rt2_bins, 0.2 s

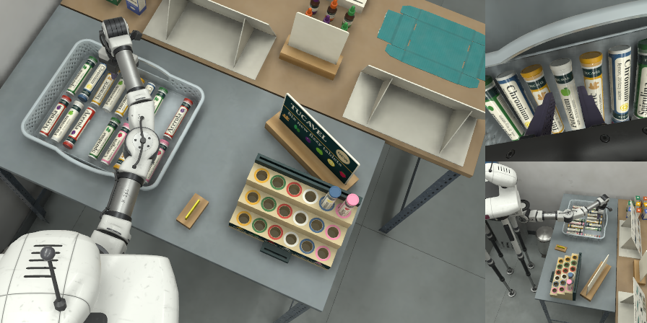R 911 4 918, -12 6 -99, -42 -91 0, 34. Base. Camera 7 -262 2494, 37 -7 -93, -1 -100 7

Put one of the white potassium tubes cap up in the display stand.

0 128 128 112 128 128 128 176 128 128 128
